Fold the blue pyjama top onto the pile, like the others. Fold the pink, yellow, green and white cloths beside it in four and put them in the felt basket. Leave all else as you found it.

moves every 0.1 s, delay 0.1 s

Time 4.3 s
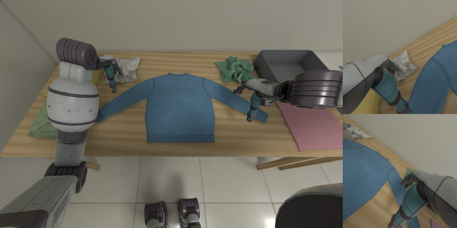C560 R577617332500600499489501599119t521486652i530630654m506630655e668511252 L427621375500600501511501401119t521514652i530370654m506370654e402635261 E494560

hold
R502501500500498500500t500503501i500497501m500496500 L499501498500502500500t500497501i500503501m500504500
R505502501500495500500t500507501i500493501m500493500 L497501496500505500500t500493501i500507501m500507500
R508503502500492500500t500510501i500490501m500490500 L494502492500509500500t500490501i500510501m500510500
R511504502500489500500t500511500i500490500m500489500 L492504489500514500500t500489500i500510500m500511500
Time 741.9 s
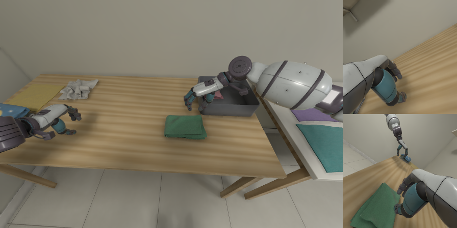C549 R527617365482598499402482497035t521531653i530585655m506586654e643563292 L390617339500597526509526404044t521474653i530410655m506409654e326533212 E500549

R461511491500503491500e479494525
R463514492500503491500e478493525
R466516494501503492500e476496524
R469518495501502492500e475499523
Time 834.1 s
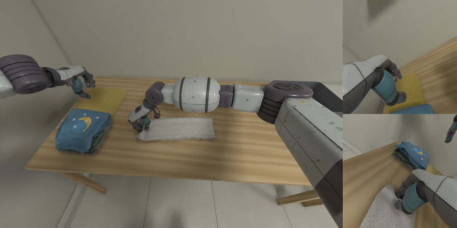C549 R459649355508600501400508495006t521541653i530569655m505566655e586572328 L402596374500597526503526403044t521474653i530410654m506409654e330539245 E500549

Rt503531489i499478491m501489494
hold
hold
Ri493483493m501490495
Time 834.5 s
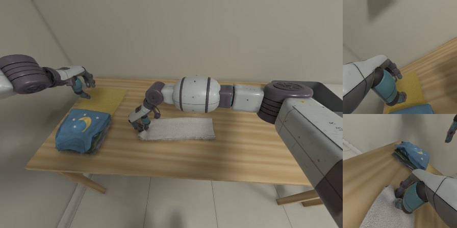C549 R459649355509600501400509495000t522543653i537563654m505564654e586572328 L402596374500597526503526403044t521474653i530410654m506409654e330539245 E500549

Ri492484493
hold
Rt504530488i495482492m502489495
hold
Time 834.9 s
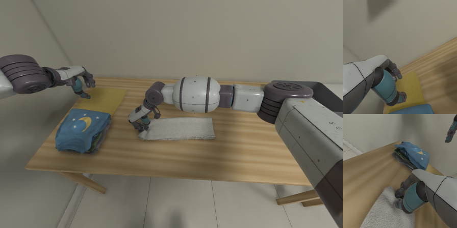C549 R459649355509600500400509495000t520543653i533564655m505564654e586572328 L402596374500597526503526403044t521474653i530410654m506409654e329539245 E500549

hold
Ri491485493
Rt503531488
Ri493483492
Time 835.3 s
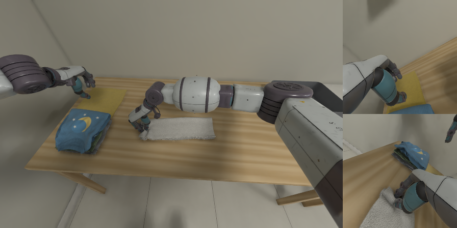C549 R459649355509600500400509495000t520543653i532563655m506563655e586572328 L402596374500597526503526403044t521474653i530410654m506409654e330539245 E500549

Ri500481492
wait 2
R502505501
R502504501
R503502501500500501500
R505499501500500502500
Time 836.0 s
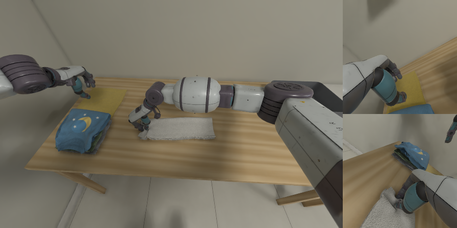C549 R459649355508600500400508495000t517543653i527563655m506563654e586572328 L402596374500597526503526403044t521474653i530410654m506409654e330539245 E500549

R506495501500500503500m501489495
R507492501500500505500
R506491501500500506500e514500495
R505493500500500505500i501481492
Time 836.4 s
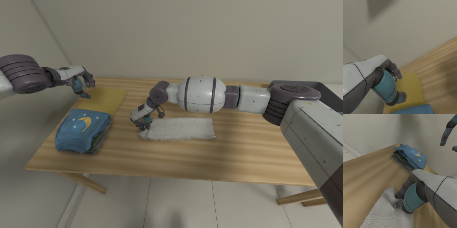C549 R461646355503600500400503495000t517543653i527563655m505563655e591572326 L402596374500597526503526403044t521474653i530410654m506409654e330539244 E500549

R504493500499500505500
R505493500499500505500t506532488
R507492501500500505500
R509491501500500505500i492484493
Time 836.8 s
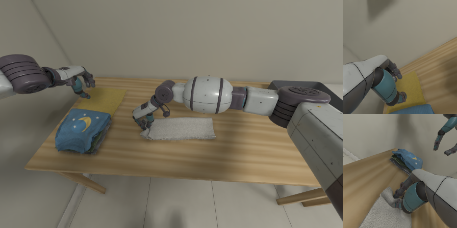C549 R463643355495600500400495495000t521542654i536560654m506563655e596573324 L402596374500597526503526403044t521474653i530410654m506409654e330539244 E500549

R510490500500499504500i492485493m501489494
R511490500499499504500
R512490501499500504500t504533488
R514491501500500504500i496484493
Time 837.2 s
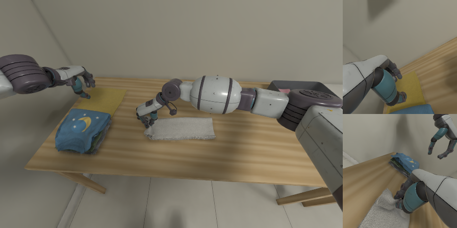C549 R467638356489599499401489495000t519542654i532559654m505562655e602574321 L402596374500597526503526403044t521474653i530410654m506409654e330539244 E500549

R513492500500500504500
R510493500i498483492
R505496500
hold
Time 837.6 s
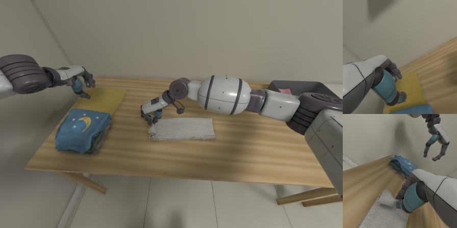C549 R471635356484599500401484495000t517543654i528561654m505563655e608574317 L402596374500597526503526403044t521474653i530410654m506409654e329539244 E500549

Ri500481491m502488494
R500500501
hold
hold
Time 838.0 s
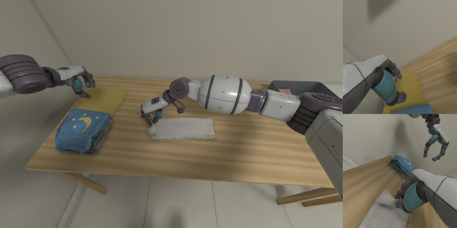C549 R471635356485599499401485495000t519543654i531561654m507564656e609574317 L402596374500597526503526403044t521474653i530410654m506409654e330539244 E500549

hold
R504497500500500501500e506497498
R510492500500500502500e511496495
R516487501500500503500e517496491
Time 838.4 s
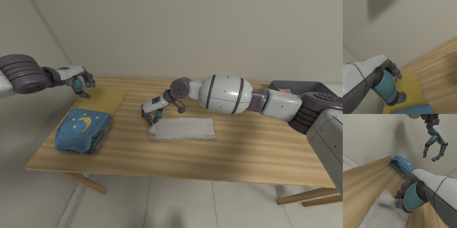C549 R473634356484599500401484495000t519543654i531561654m507564656e610574317 L402596374500597526503526403044t521474653i530410654m506409654e330539244 E500549

R520484500499500504500e520497488
R522483500499500504500
R522483501500500504500
R521483501500500504500
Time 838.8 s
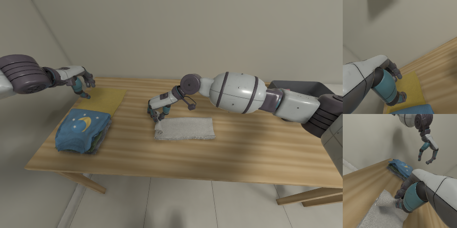C549 R481627356479598499402479495000t519543654i531561654m507564656e617572313 L402596374500597526503526403044t521474653i530410654m506409654e329539244 E500549

R521483501499499504500
R521483501499499504500
R521483501499500504500e518496487
R521482501500500504500e517494487
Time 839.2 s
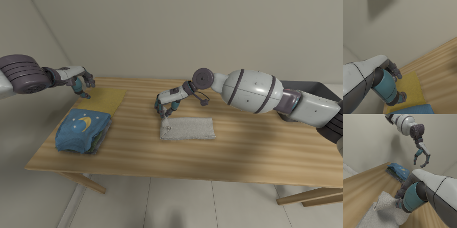C549 R489620356473596499404473495000t519543654i531561654m507564656e626572307 L402596374500597526503526403044t521474653i530410654m506409654e330539244 E500549

R521482501500500504500e516496486
R520481501499500505500e516498486
R520482501499500506500
R521482502499500506500
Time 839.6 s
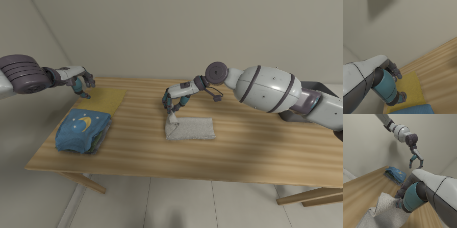C549 R498611357466594499406466495000t519543654i531561655m507564656e633570301 L402596374500597526503526403044t521474653i530410654m506409654e330539244 E500549

R522484501500500507500 L500499500
R523491501500500507500
R525500501499499507500
R524510501499499506500e511510481
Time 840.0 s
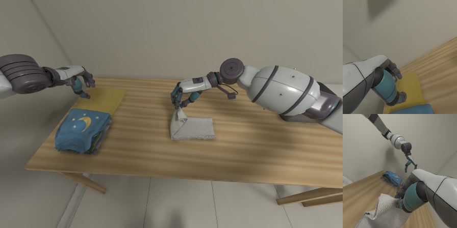C549 R507605357457590499410457496000t519543654i531562655m507564656e640571293 L402596373500597526503526403044t521474653i530410654m506409654e330539244 E500549

R522519502499500505500e509510483
R520521501500500504500
R520521501500500504500
R520520501500500503500
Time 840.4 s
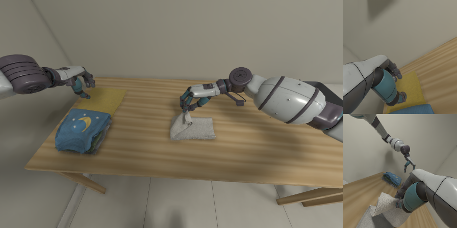C549 R516613358450587498413450495000t519543654i531562655m507564656e644576285 L402596373500597526503526403044t521474653i530410654m506409654e330539244 E500549

R520520500499500503500
R520520501499500503500
R520520501500500503500e504507489
R519520501500500503500e504506490
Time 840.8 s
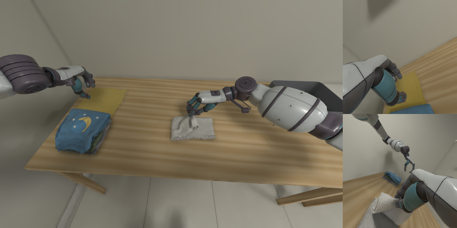C549 R525621358446584497416446496000t519543654i531562655m507564656e646581279 L402596374500597526503526403044t521474653i530410654m506409654e330539244 E500549

R519520501500500503500e502507490 Le500497501
R519521501500500503500e501508491
R520520501500500503500
R520520501499500503500
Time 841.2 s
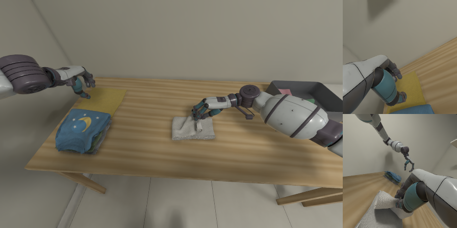C549 R533630359442582498419442496000t519544654i531562655m507564656e647584275 L402596374500597526503526403044t521474653i530410654m506409654e330538244 E500549

R520519501500500503500
R520519500500499502500
R520517500500500502500
R518513501
